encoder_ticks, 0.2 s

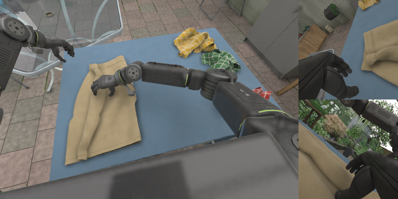R joints 57 20 -79 87 93 -31 -39, 473 126 827, 4 42 -91, 9 90 42, 50, tips 13 8 105, 17 71 106, 4 71 105, -10 71 102, -23 73 92. L joints 62 37 -46 63 78 -70 -33, 655 257 903, 0 -1 -100, -70 71 -1, 30, tips 12 -18 105, 17 -61 105, 3 -61 106, -10 -61 102, -23 -63 92. Torso joints 678. Base. Head -12 60. Camera 120 -13 1331, 48 -10 -87, -21 -98 0
2694,2278,1144,3043,3109,1697,1599,50,13,8,105,17,71,106,4,71,105,-10,71,102,-23,73,92,2755,2473,1530,2768,2932,1252,1673,30,12,-18,105,17,-61,105,3,-61,106,-10,-61,102,-23,-63,92,678,0,0,2048,1912,2732

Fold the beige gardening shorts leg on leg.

2698,2253,1136,3022,3101,1705,1607,50,13,8,105,17,71,106,4,71,105,-10,71,102,-23,73,92,2755,2473,1530,2768,2933,1252,1673,30,13,-18,105,17,-61,105,3,-61,105,-10,-61,102,-24,-62,92,678,0,0,2048,1910,2730
